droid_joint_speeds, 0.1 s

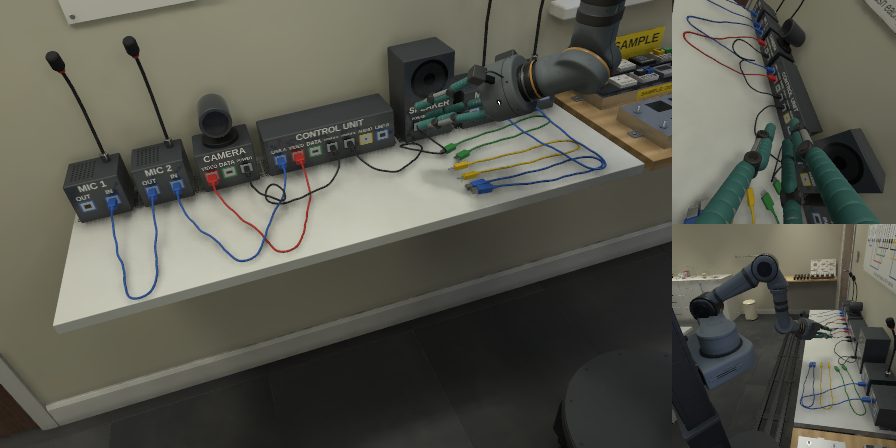R joints -78 120 55 122 -14 -71 111, 578 -88 913, 88 -14 -45, 45 -5 89, 27. Torso joints 765. Base. Camera 338 789 1389, 37 -69 -63, -91 -39 -11

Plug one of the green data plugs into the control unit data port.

[2.05, -0.56, 0.33, 0.10, -1.87, -0.32, -0.24, 0.79, 0.018, 0.000, 0.000, 0.00]
